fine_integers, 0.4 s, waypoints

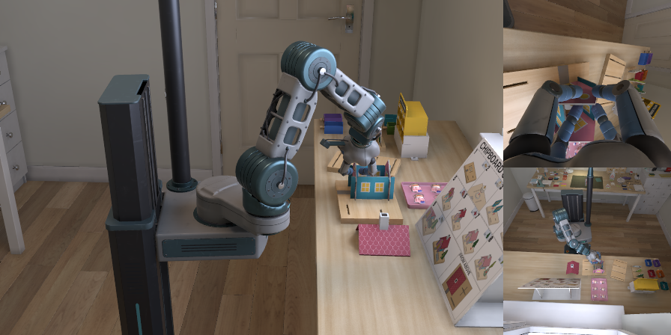R 444 221 113, 6 64 -76, 75 47 46, 30, tips 0 -24 158, 25 0 158, 0 25 158, -25 0 157. Base. Camera 108 -1387 856, 2 91 -42, 100 -3 -2
44401,22080,11313,-11614,-24937,-9517,3008,0,-2438,15764,2500,0,15752,0,2471,15750,-2455,0,15738,0,0,0

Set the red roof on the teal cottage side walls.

44391,22053,16322,-11608,-24941,-9518,3032,0,-2429,15766,2487,0,15756,0,2481,15748,-2441,0,15742,0,0,0
